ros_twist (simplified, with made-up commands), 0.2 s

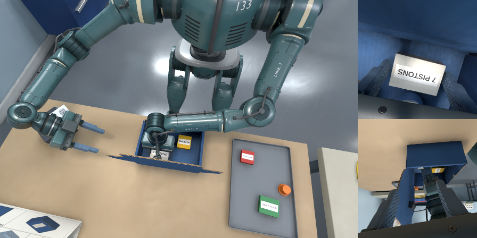R 465 -322 172, -1 77 -64, -99 -12 -13, 60. L 440 -125 32, 21 1 -98, 1 -100 -1, 83. Base. Camera 599 -21 757, -41 -7 -91, -18 98 1

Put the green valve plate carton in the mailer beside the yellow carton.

right_twist: {linear: {x: 0.000, y: 0.000, z: 0.000}, angular: {x: 0.00, y: 0.00, z: 0.00}}
right_gripper: {position: 0.060}
left_twist: {linear: {x: -0.029, y: 0.008, z: 0.190}, angular: {x: 0.00, y: 0.00, z: 0.00}}
left_gripper: {position: 0.083}
cmd_vel: {linear: {x: 0.000, y: 0.000}, angular: {z: 0.00}}
